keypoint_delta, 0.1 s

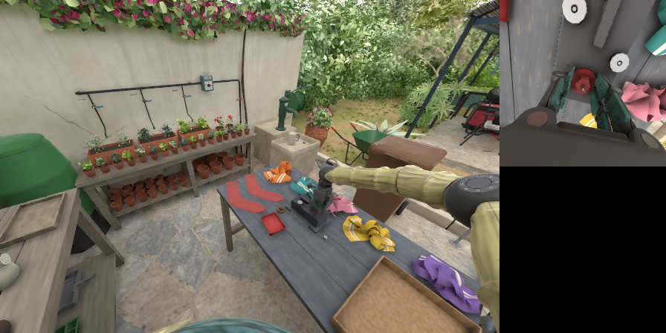R 375 706 634, 1 100 0, 82 0 57, 39. Base. Camera 811, 0 56 83, 100 0 0

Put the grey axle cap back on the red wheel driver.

R499492500500501500500501500 B500500500
